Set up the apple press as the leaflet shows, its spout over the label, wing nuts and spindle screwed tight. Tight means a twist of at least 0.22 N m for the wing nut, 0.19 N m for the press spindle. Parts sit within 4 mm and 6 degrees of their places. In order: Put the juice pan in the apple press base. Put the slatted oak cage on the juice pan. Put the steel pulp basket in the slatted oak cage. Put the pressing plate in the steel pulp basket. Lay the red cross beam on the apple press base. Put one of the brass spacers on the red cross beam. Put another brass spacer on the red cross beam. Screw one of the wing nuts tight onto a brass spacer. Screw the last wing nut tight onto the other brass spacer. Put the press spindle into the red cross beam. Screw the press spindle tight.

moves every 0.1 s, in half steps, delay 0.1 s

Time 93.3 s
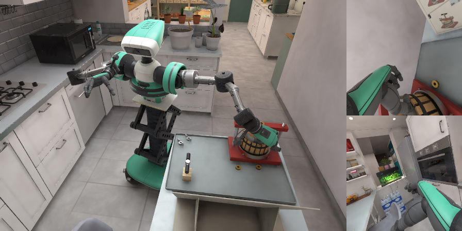C536 R414625468534544417419468450096t515488623i521606624m504606625r487607622l472604602e347646554 L607672421529585544418499557023t516480606i517427607m506456575r490459566l478461560e568628498

L503574499503478497500e462486456
L501576498503478499500e456494449
L501578498503478499500
L501568498
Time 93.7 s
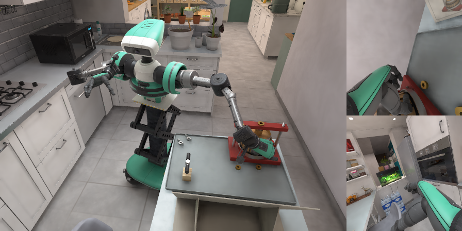C536 R414626469534544417419468450096t515488623i521606624m504606625r487607622l472604602e347645554 L607691421522583551408499540023t516480606i517427607m506456575r490459566l478461560e559628488

L500550500
L499526502500500500500
L501510503
L500500500
